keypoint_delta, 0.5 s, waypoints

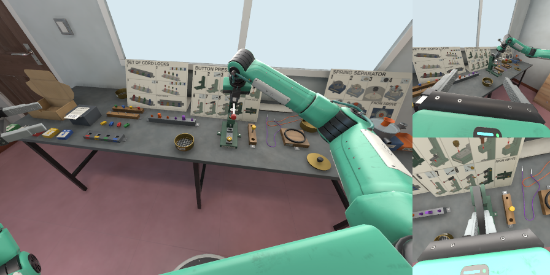R 132 368 631, 7 90 43, 99 0 -14, 16. L -483 259 348, 76 7 64, 64 7 -76, 110. Camera 587, 0 70 71, 100 0 0

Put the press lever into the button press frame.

R500511500515499498484499502 L500500500
